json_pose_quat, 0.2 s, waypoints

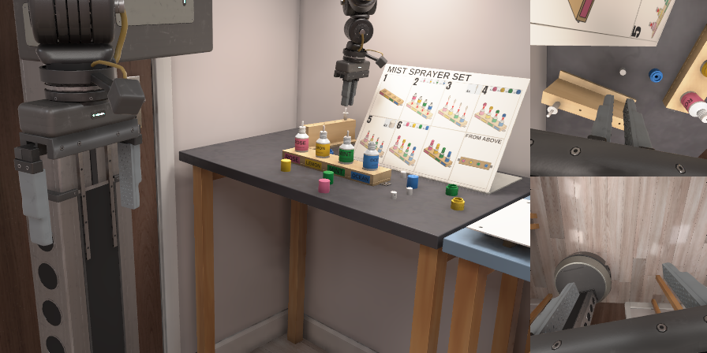R 432 -463 230, 0 0 -100, 0 -100 0, 110. L 205 744 155, -11 1 -99, -21 -98 1, 15. Base. Camera 880 -860 447, -49 82 -29, 86 51 1
{"right": {"position": [0.432, -0.463, 0.230], "rotation": [0.001, -1.000, 0.000, 0.000], "gripper": 0.110}, "left": {"position": [0.205, 0.744, 0.155], "rotation": [0.002, -0.993, 0.105, 0.056], "gripper": 0.015}, "base": [0.000, 0.000, 0.000]}

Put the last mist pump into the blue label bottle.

{"right": {"position": [0.431, -0.463, 0.231], "rotation": [0.000, -1.000, 0.000, 0.000]}, "left": {"position": [0.175, 0.813, 0.150], "rotation": [0.014, -0.982, 0.173, 0.072]}}
